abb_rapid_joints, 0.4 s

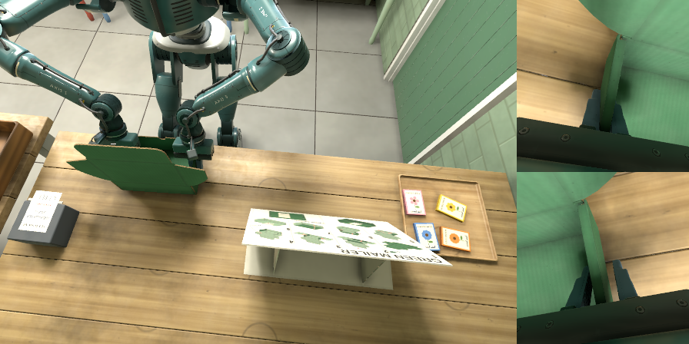R joints 97 29 -122 106 57 -59 91, 505 -117 25, 46 -1 -89, 0 -100 1, 30. L joints 98 28 -122 105 58 -57 91, 510 113 26, 46 0 -89, -1 -100 0, 9. Torso joints 335. Base. Camera 847 316 829, -40 -1 -91, -6 100 2
T_ROB_R: MoveAbsJ [97.3,29.1,-121.8,106.4,57.1,-58.9,91.5], vmax, fine, tool0;
T_ROB_R: g_MoveTo 30.2;
T_ROB_L: MoveAbsJ [97.9,28.1,-122.4,105.1,57.9,-57.3,91.2], vmax, fine, tool0;
T_ROB_L: g_MoveTo 9.1;
Set_torso [334.8];
Set_base [0.0,0.0,0.0];

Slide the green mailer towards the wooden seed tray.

T_ROB_R: MoveAbsJ [96.5,25.7,-123.5,104.8,55.5,-63.3,92.2], vmax, fine, tool0;
T_ROB_L: MoveAbsJ [97.5,28.1,-122.6,105.1,56.9,-56.8,91.4], vmax, fine, tool0;
T_ROB_L: g_MoveTo 0.3;
Set_torso [333.8];
